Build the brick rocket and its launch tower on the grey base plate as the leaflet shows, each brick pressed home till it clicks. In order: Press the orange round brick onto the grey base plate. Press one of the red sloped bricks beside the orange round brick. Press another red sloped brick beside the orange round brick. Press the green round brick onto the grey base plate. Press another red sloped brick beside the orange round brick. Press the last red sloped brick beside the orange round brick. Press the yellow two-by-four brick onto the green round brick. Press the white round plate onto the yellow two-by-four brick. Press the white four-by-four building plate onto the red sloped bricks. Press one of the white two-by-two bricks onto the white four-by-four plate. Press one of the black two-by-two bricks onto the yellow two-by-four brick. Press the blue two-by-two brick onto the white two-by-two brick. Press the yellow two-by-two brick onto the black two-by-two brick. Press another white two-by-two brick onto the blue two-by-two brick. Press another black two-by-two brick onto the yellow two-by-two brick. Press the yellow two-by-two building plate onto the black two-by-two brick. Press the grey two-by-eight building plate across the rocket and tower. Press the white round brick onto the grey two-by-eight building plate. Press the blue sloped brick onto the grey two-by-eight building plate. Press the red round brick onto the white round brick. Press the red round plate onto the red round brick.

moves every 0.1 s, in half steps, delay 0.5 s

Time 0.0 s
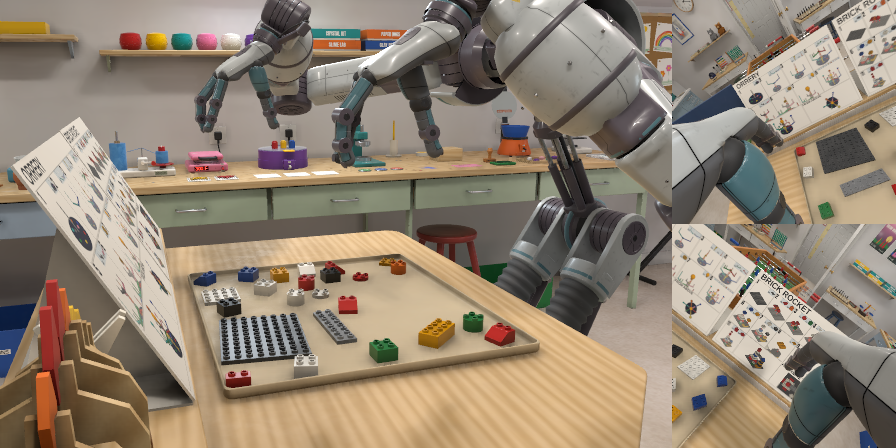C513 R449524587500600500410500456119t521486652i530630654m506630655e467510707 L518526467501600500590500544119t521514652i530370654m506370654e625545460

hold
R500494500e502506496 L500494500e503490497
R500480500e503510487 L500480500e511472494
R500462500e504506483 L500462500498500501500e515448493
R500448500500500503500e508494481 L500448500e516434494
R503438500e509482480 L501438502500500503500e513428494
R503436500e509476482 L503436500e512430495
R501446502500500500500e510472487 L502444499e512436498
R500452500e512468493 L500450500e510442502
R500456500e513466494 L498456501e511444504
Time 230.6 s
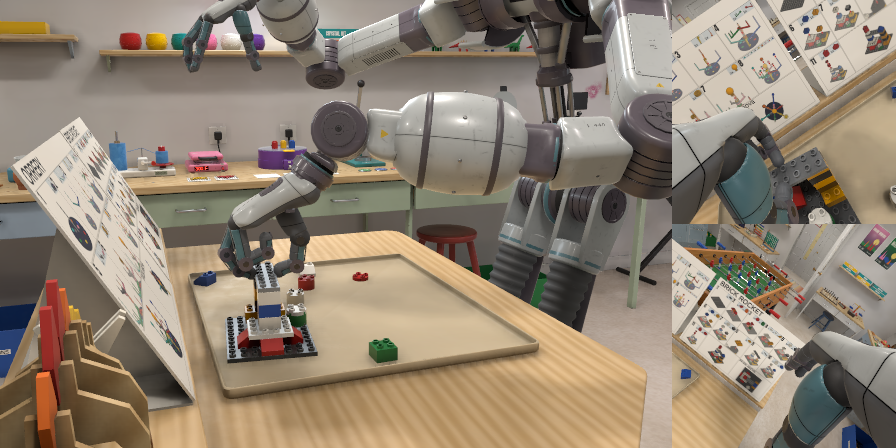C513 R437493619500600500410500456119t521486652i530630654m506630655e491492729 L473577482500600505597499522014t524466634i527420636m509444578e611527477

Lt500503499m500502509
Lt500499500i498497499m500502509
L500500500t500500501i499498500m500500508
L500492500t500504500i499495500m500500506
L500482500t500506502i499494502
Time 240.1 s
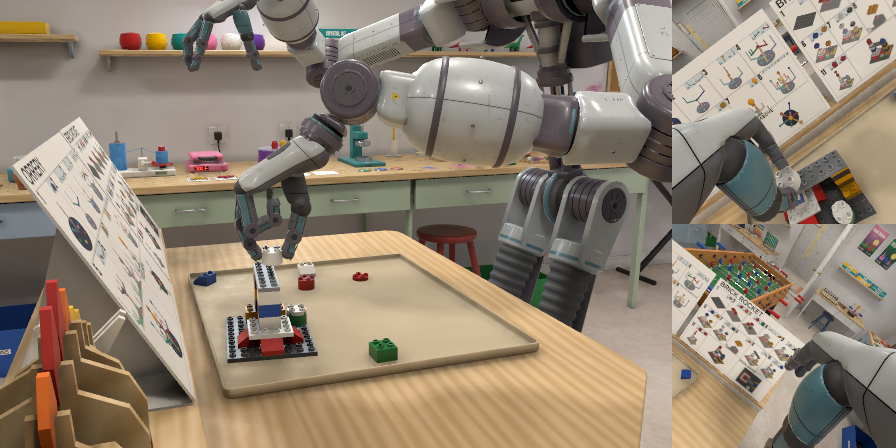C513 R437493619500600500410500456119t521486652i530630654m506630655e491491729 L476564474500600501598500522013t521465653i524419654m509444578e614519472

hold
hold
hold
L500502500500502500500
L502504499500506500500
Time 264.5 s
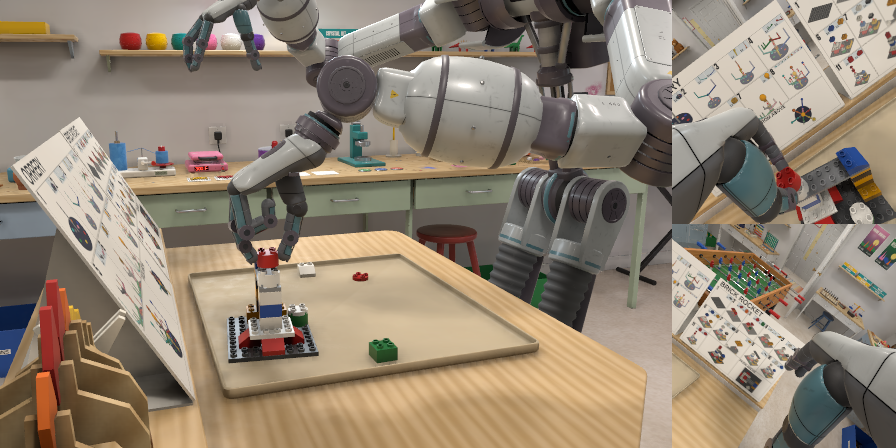C513 R437493619500600500410500456119t521486652i530630654m506630655e491492729 L476563470501600501597499523013t522466653i523421655m509444578e612522474

L500506500
L500504500
L500504500
hold
L500502500
L500504500
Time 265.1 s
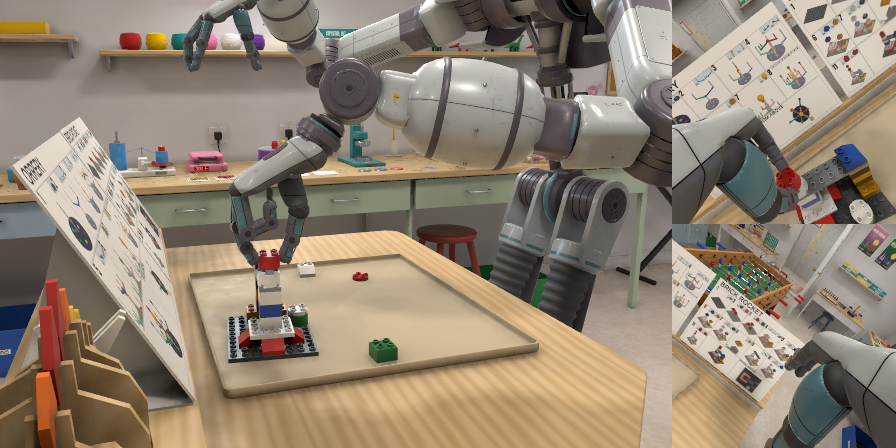C513 R437493619500600500410500456119t521486652i530630654m506630655e491492729 L476564470500600500598500521013t522466653i523421655m509444578e613522474

L500510500
L500516500
L500522500
L500528500
hold
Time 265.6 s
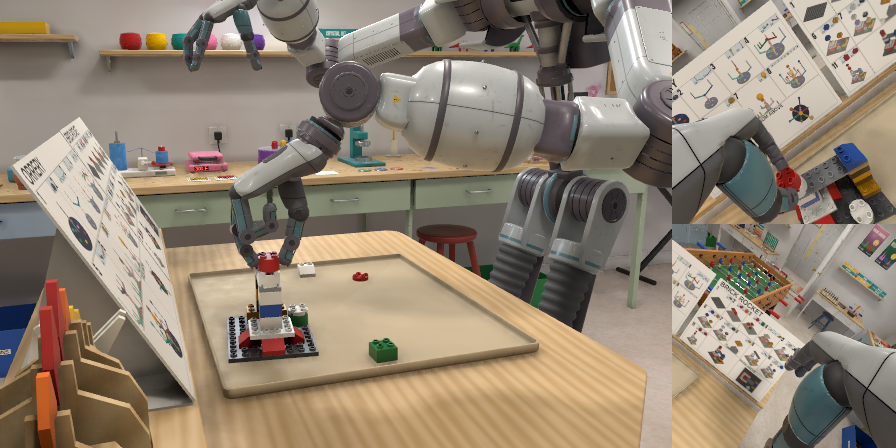C513 R437493619500600500410500456119t521486652i530630654m506630655e491492729 L476565470500600500598500521013t522466653i523421655m509444578e613522474

Lt502477493i504524492
L500522500502500499500
hold
hold
L501510502
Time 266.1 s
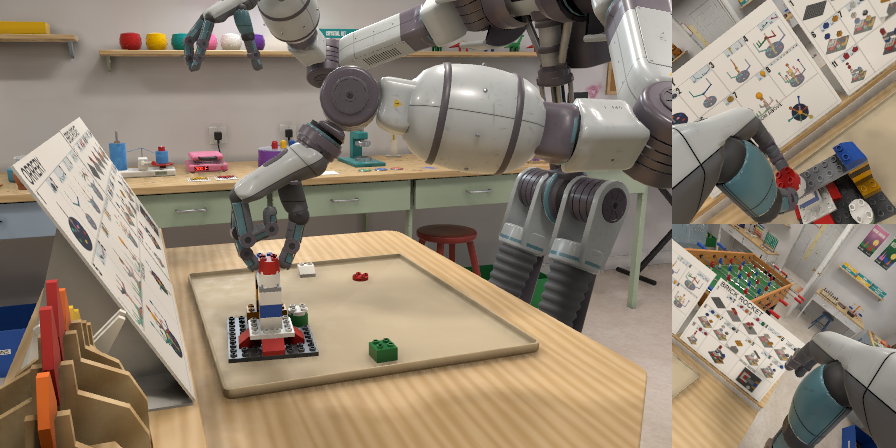C513 R438493620500600500410500456119t521486652i530630654m506630655e491492729 L476566470500600500598500521013t522466653i523421654m509444578e613523474

L503500500500500500500t502482496i503518495
Lt501494499i501507499
Lt500501500i500501500
Li500500499
L500502500t500501500i500500499
Li500500499
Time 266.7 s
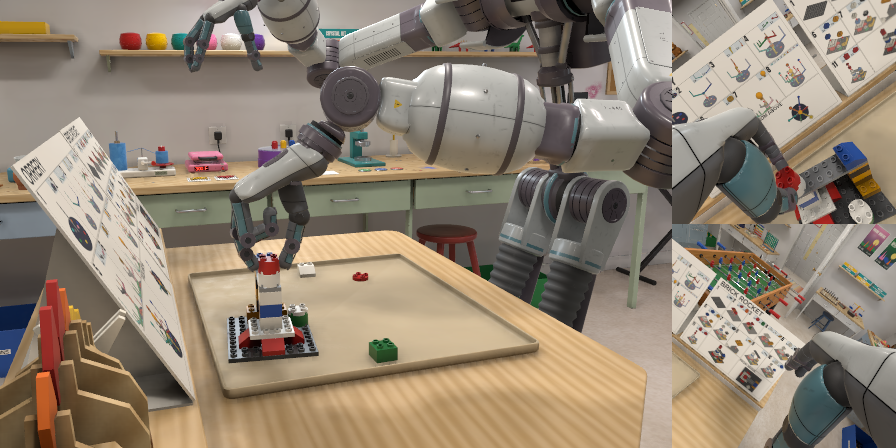C513 R438494619500600500410500456119t521486652i530630654m506630655e491492729 L476566470500600500598500521013t522466652i523421654m509444578e614523474

L500500500t500502500i500499500
L500492500t500505500i499494500m500501502
L500484500t500510500i498489500m500501507
L500476500t500508500m500502509
L501476502t500504500m500501509
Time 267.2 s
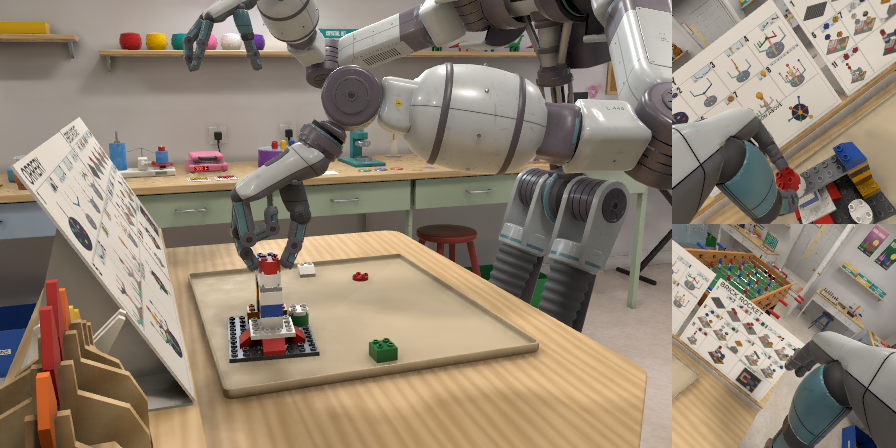C513 R437493619500600500410500456119t521486652i530630654m506630655e491492729 L476566470500600500598500521017t522468653i523418654m509444578e614523474

L500482500m500500507
L500494500
hold
Lm500499501
hold
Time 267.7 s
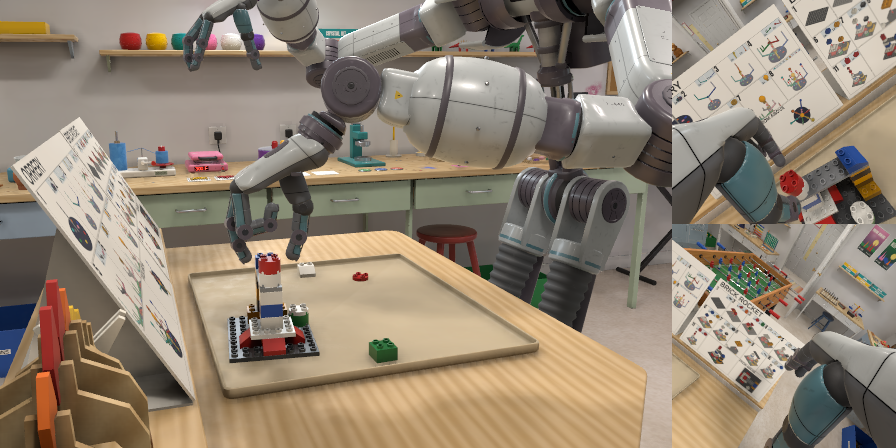C513 R437493619500600500410500456119t521486652i530630654m506630655e491492729 L476561470500600500598500521030t521478653i522407654m509447588e614521473

Lt500501501i500498501
Lt500508502i499489502
Lt500521502i500477501
Lt500528499i500474499
Lt501524498i501477497
Lt500516497
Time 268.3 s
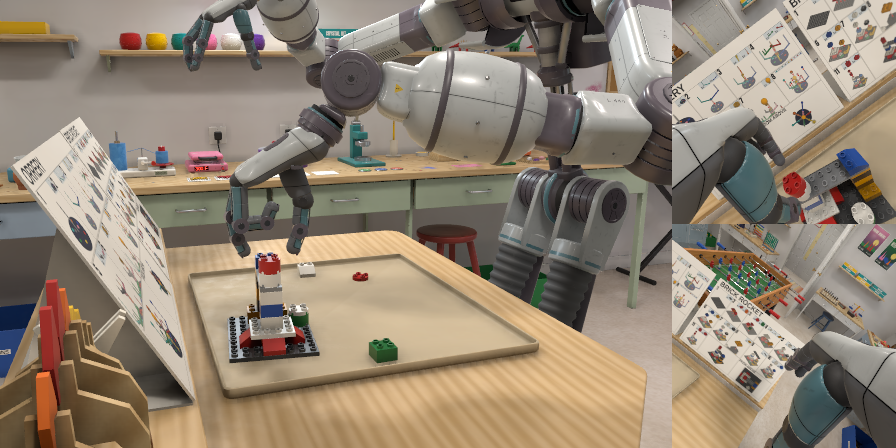C513 R437493619500600500410500456119t521486652i530630654m506630655e491492729 L476560470500600500598500521032t521478653i521406654m509446592e614521473

hold
hold
hold
L506500511500502500500t500499500i499507501
L511500522500504500500t500496501i499510501
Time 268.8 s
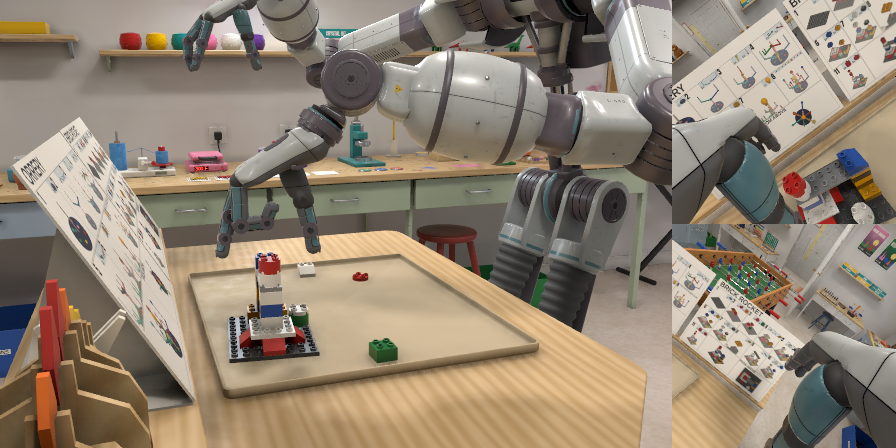C513 R437493619500600500410500456119t521486652i530630654m506630655e491492729 L476560470500600500598500521082t522511653i522372653m509445593e614521473

L518500534500508500500t500493501i500511501
L521500545500510500500t500491501i500510500
L524500555500512500500t500489500i500510500
L528502565500514500500t500489500i500510500e523498497
L534506576502518499500t500490500i500510495
L536510585502520499500t500490500i501511489
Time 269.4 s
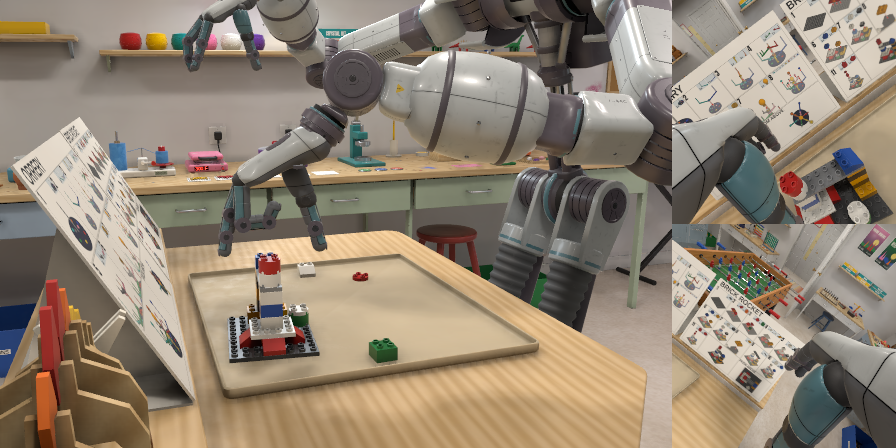C513 R437493619500600500410500456119t521486652i530630654m506630655e491492729 L478560473500600500598500519078t521511652i521380654m509445593e616521473

L538522590502520499500t500491497i502510485
L541532594502520499500t501490491i503508487
L541540594502522499500t502489483i501503492
L541546594502522499500t502491484i501503497
L539550592502522499500
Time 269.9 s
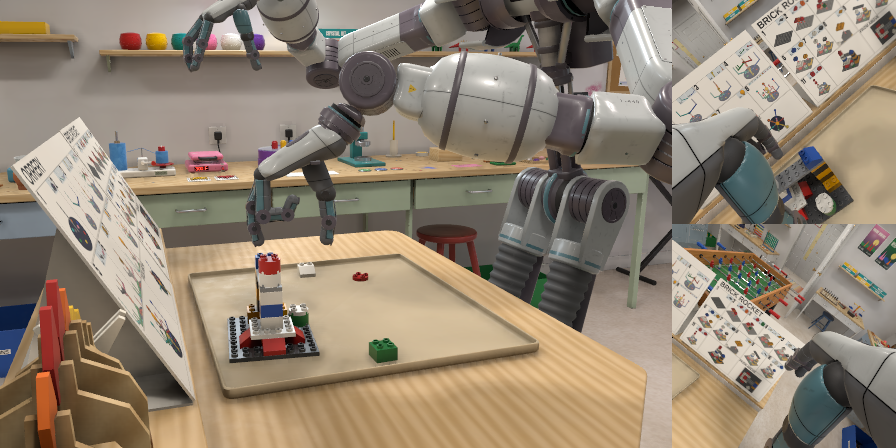C513 R437493619500600500410500456119t521486652i530630654m506630655e491491729 L485561489500600500600500507052t521494653i521398651m509445593e622522472

L538550593502520499500t500496496
L538550590500520500500t500500502i500501500
L537546589500520500500t500496501i501506498m500500498
L536544582502518499500t500499499i500501500m500500501
L531540576503518500500i500501500m500500501
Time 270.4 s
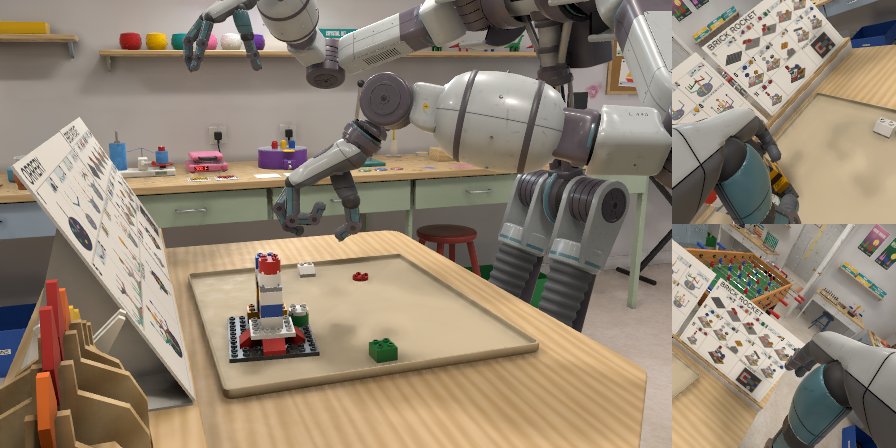C513 R437493619500600500410500456119t521486652i530630654m506630655e491491729 L495570513500600500599500488030t524477635i525409635m509445593e628527476

L529536567502516499500t501494497i501504499m500500497
L527532561500514500500t501500499i500498500m499500500
L522528552500512500500t500501500m500500501
L520526546500510500500i499496501
L515520537500508500500
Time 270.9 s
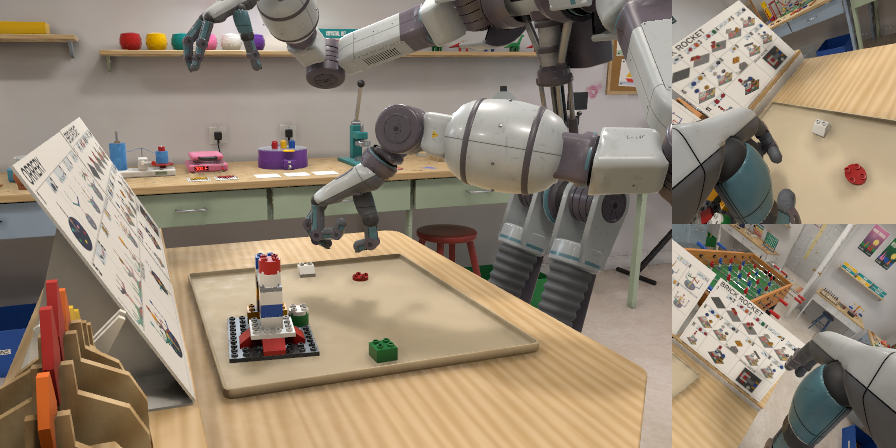C513 R437493619500600500410500456119t521486652i530630654m506630655e491491729 L504582535501600500596499472024t524474634i525413635m509446592e631534481

L513516531502506499500
L510510518502504499500
hold
L500500500
hold
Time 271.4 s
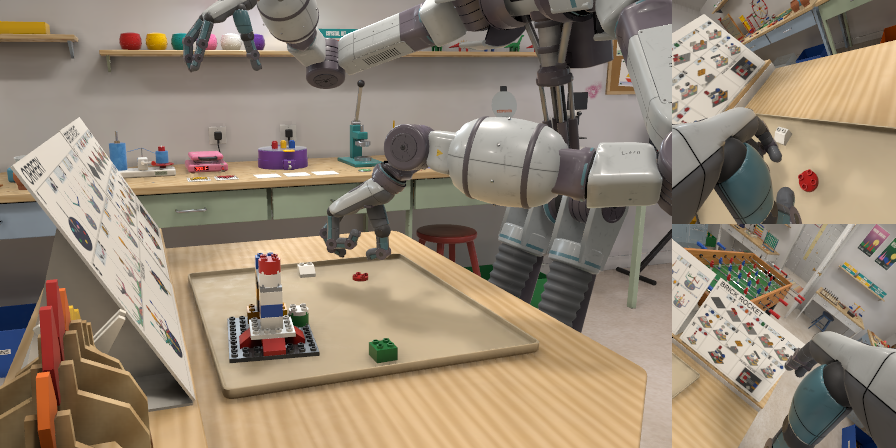C513 R437493619500600500410500456119t521486652i530630654m506630655e491491729 L510589549500600500592500461025t524473633i525411635m509445593e632538484

hold
L499510498
L499522498
L500534500
L500536500
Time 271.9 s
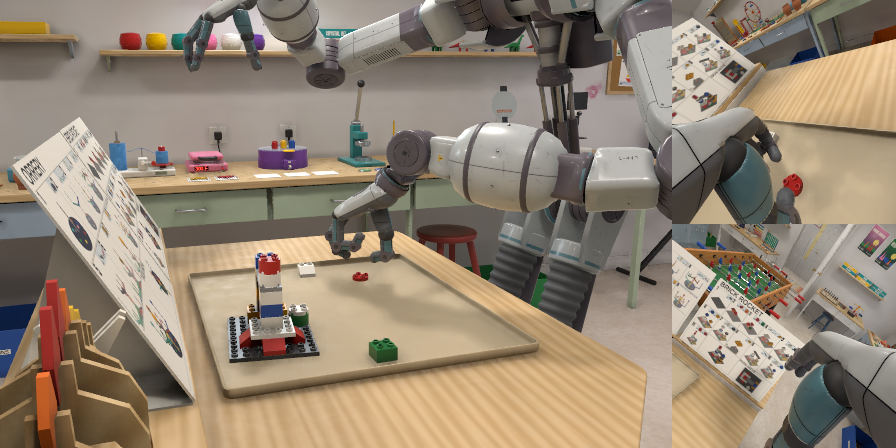C513 R437493619500600500410500456119t521486652i530630654m506630655e491491729 L511591552501600501591499459025t524473633i525410635m509445593e632539485

L500530500
L500520500
L500512500
L500508500
hold
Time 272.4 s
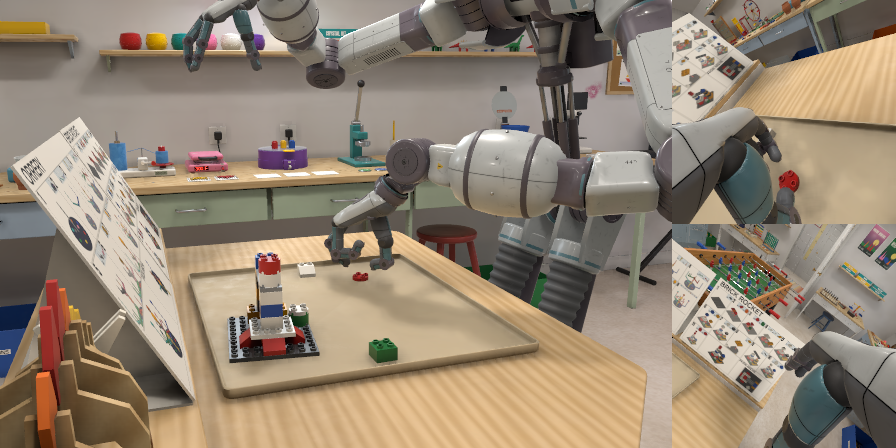C513 R437493619500600500410500456119t521486652i530630654m506630655e491491729 L511597552501600501591499459025t524473633i525410635m509445593e632540486

hold
Lt500499500i500502500
Lt500495500i501505500
hold
Li501505500
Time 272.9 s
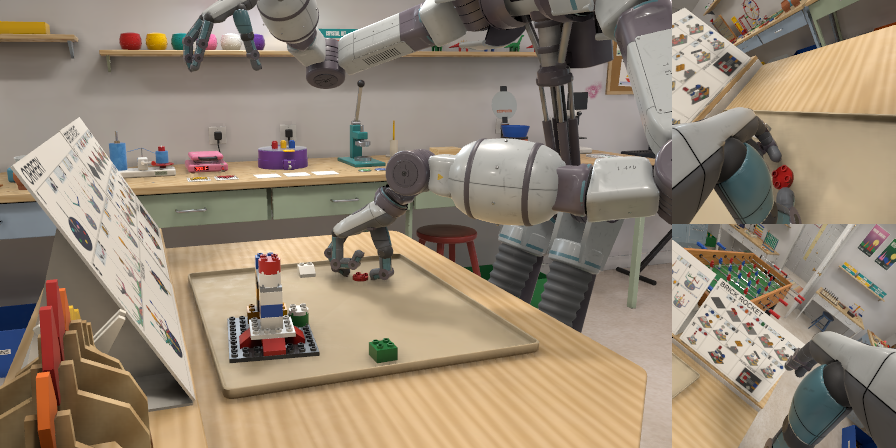C513 R437493619500600500410500456119t521486652i530630654m506630655e491491729 L511600552501600501591499459025t524473633i525410635m509445593e633541487

Lt500498500i500505500
Li500505500
Lt500498500i500505500
Lt500497500i501505500
Lt500501500i500501500
Lt500497499i500503499m500500499
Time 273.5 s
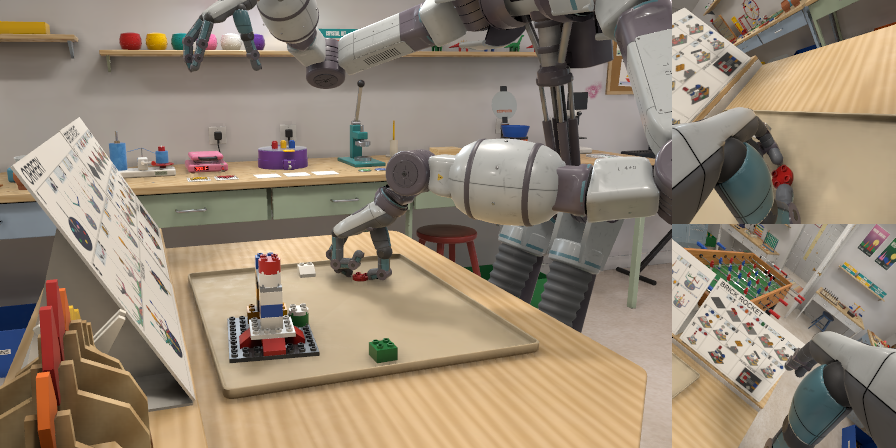C513 R437493619500600500410500456119t521486652i530630654m506630655e491491729 L511600552501600501591499459016t524468633i526418635m509445593e633541487

Lm500500497
Lt500496499i500504499
Lt500496498i501505498m500500497
Lt500496498m500500497
Lt500495498i501506497
hold
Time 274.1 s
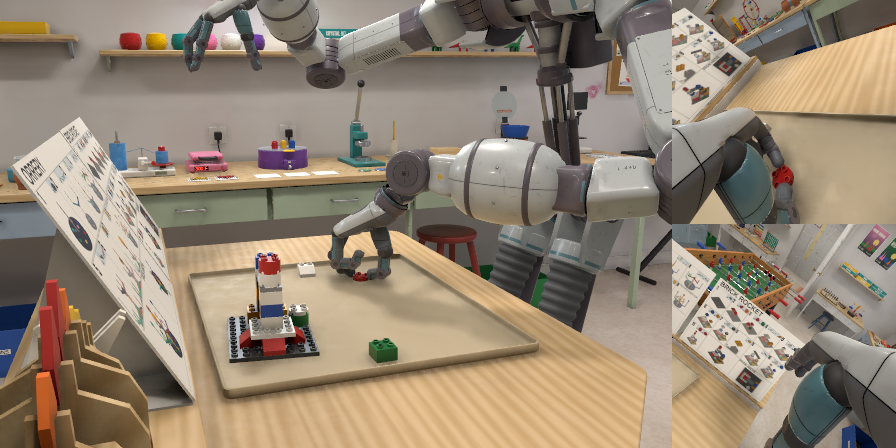C513 R437493619500600500410500456119t521486652i530630654m506630655e491491729 L511599552501600501591499459013t524467633i526421636m509445591e633541487

L500494500t500494498i501507497m500500498
L500482500
L495470491500498500500t501493497i502508497m500500498
L489462478500494500500t501491496i502509496m500500497
L481460458500490500500t500493497i501508497m500500496
L475458441500488500500m500500496
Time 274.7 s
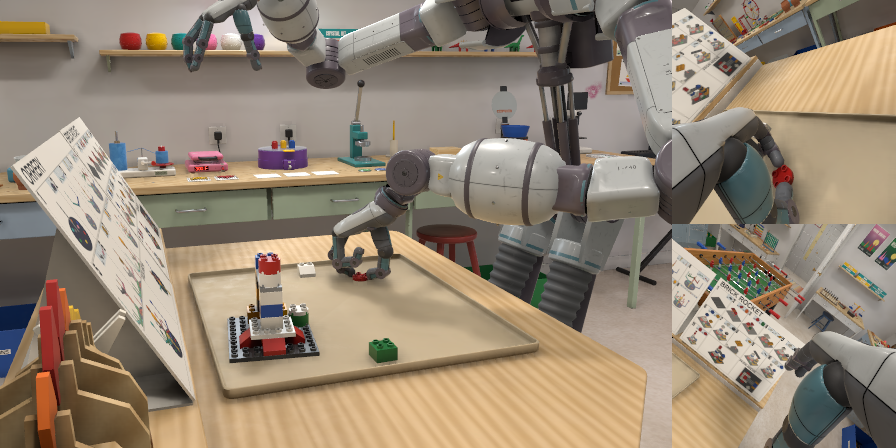C513 R437493619500600500410500456119t521486652i530630654m506630655e491491729 L511599552501600501591499459013t524466634i526421636m509445587e633541487

L468458426500484500500t500493497m500500497e493470472
L462456412500480500500m500499497
L457454403500478500500
L455452395500478500500
L454450393500478500500
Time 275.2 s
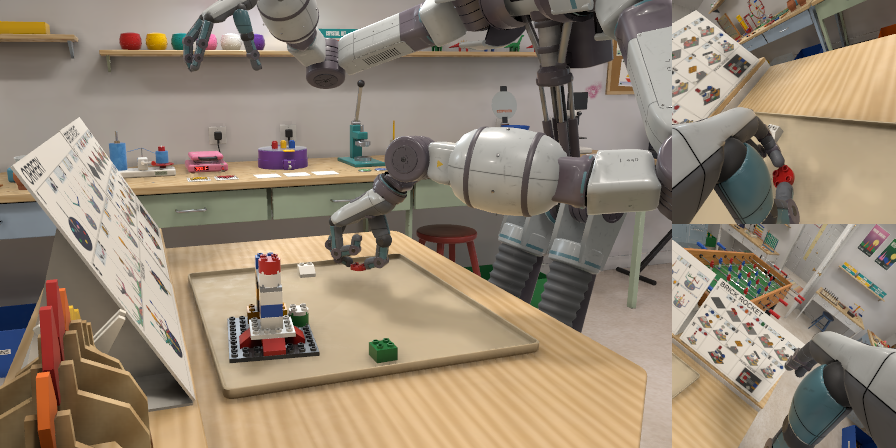C513 R437493619500600500410500456119t521486652i530630654m506630655e491491729 L509591547501600501593499463013t524466634i526421636m509445582e632537484

L454450393498476501500
L452450394498476501500t501492497i502509496
L454450393498476501500t500492497
L453450396500478500500t500493497i501508496
L457456401500478500500t500491496i501510496
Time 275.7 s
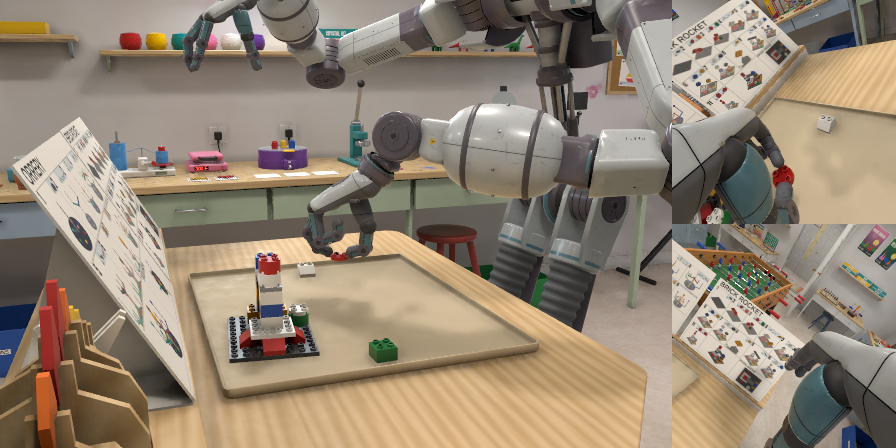C513 R437493619500600500410500456119t521486652i530630654m506630655e491491729 L499580523501600501598499480013t524466634i526421636m509444579e629530477

L458460408498480501500t500492496i501509496
L463466417497482500500t501491496
L468472426497484500500t501490496i502511495
L471478433498484501500t501488495i503512494
L476492442498486501500t501487494i503514493
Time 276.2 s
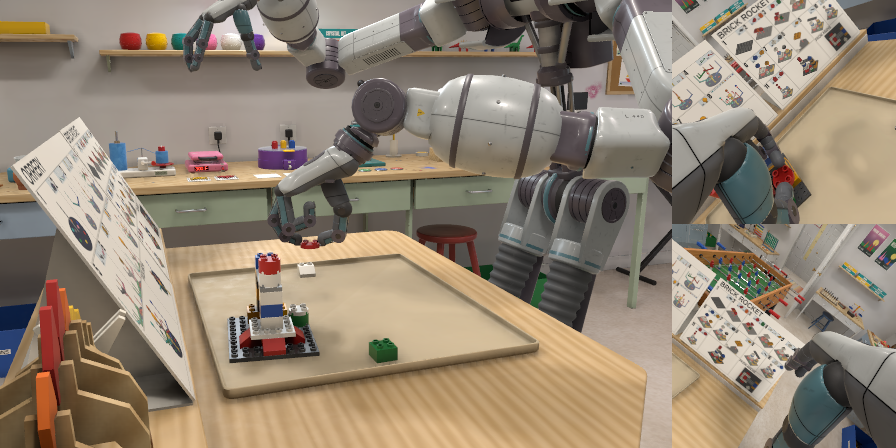C513 R437493619500600500410500456119t521486652i530630654m506630655e491491729 L487567496501600502600499500013t524466634i526421636m509444579e622524474

L480504454498490501500t501488495i502512494
L486516470499494498500t501487494i502514493
L493522485500496500500t500491496i501510495m500500499
L497518497t500493497i501508497
hold
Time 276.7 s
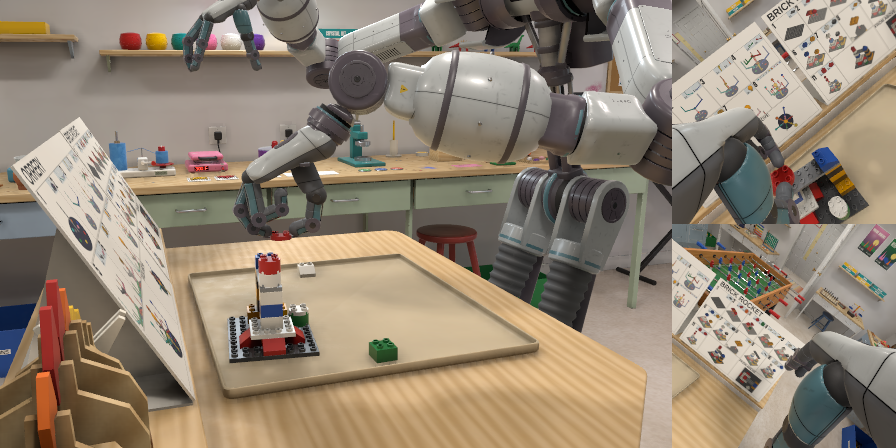C513 R437493619500600500410500456119t521486652i530630654m506630655e491491729 L478560476500600501599500516013t525466634i527421636m509444579e615521473

hold
Li501508496
hold
hold
L500502497508500501500
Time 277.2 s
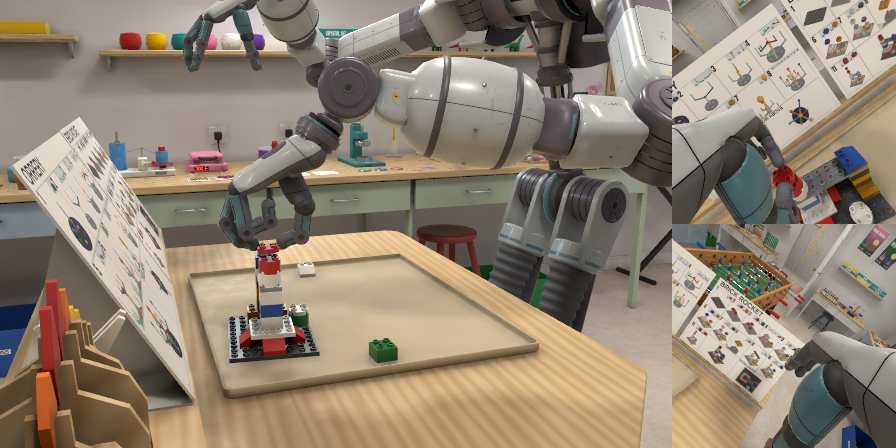C513 R437494619500600500410500456119t521486652i530630654m506630655e491491729 L476564471500600501598499520013t525466634i526421636m509444578e613522474

L502504496515500503500
L502506496514500504500
L502508499507500502500
hold
L501504502
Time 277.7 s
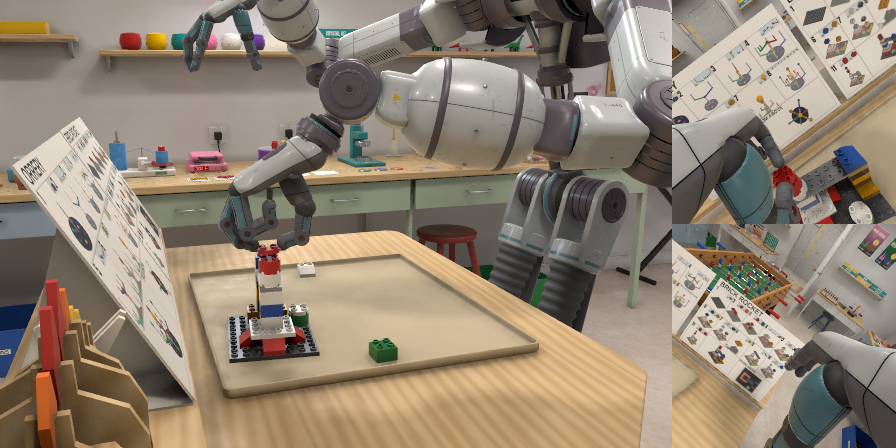C513 R437493619500600500410500456119t521486652i530630654m506630655e491491729 L476563471500600501598500520013t525466634i526421636m509444578e613522474

L500504500e502494496
Le501496494
L500504500t500492496i502509496m500500501
L500506500t500493497i502508497
L500512500t500492497i502510496
